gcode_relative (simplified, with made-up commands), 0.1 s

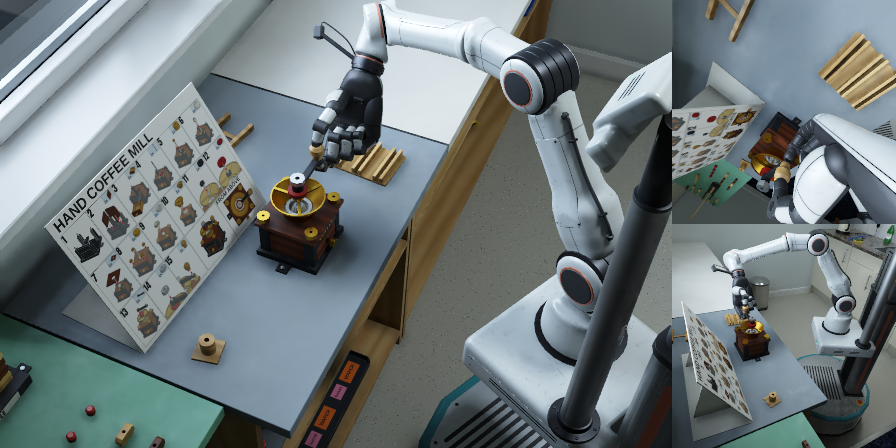R 575 219 171, -42 90 -5, 3 -5 -100, 19, tips 24 38 155, 24 94 156, 9 64 89, -14 61 80, -31 59 72. Base. Camera -442 979 1389, 52 -42 -74, -63 -78 -1

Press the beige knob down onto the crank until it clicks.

G91 G1 X0.0 Y0.0 Z0.0 A0.0 B0.0 C0.0 S4.9
M100 (thumb) -0.5 -5.0 1.5
M100 (index) -0.6 3.6 1.6
